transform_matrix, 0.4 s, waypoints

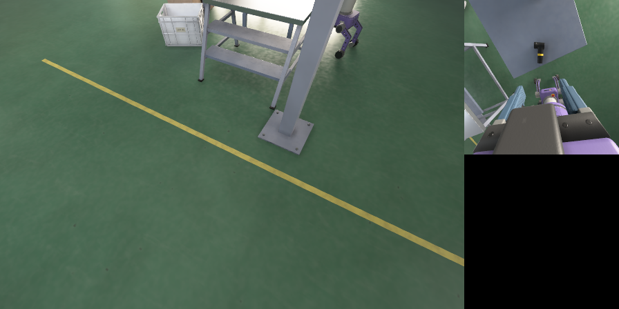R 538 -1 1165, 17 0 -99, 0 -100 0, 72. Base. Camera -945 2742 1442, 39 -36 -85, -71 -71 -3
matrix: 0.985 -0.001 0.170 0.538 -0.001 -1.000 -0.002 -0.001 0.170 0.001 -0.985 1.165; gripper: 0.072
base: 0.000 0.000 0.000

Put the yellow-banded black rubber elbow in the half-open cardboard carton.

matrix: 0.987 -0.010 0.160 0.542 -0.010 -1.000 -0.003 -0.001 0.160 0.001 -0.987 1.150
